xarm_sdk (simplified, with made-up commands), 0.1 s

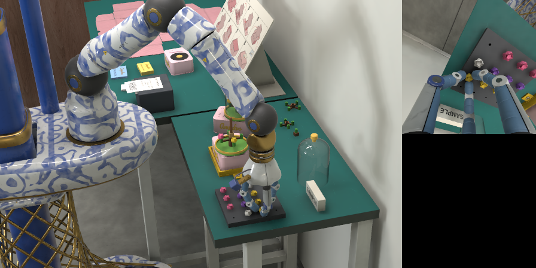R 434 -342 31, 0 1 -100, -2 100 1, 14, tips 0 -15 147, 13 7 147, -13 8 147. Base. Camera 88 -1597 1053, 14 84 -53, 98 -19 -5
arm.set_servo_cartesian([434.1, -342.2, 31.0, 179.7, 0.1, -178.8])
arm.set_gripper_position(86)
arm.move_thumb(0.0, -15.0, 146.7)
arm.move_index(12.9, 7.3, 147.2)
arm.move_middle(-13.4, 7.8, 146.9)
base.move(0.0, 0.0, 0.0)

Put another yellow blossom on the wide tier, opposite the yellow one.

arm.set_servo_cartesian([434.1, -342.3, 31.0, 179.7, 0.1, -178.8])
arm.set_gripper_position(0)
arm.move_thumb(0.0, -14.1, 146.7)
arm.move_index(9.9, 6.3, 146.2)
arm.move_middle(-11.4, 6.8, 145.9)
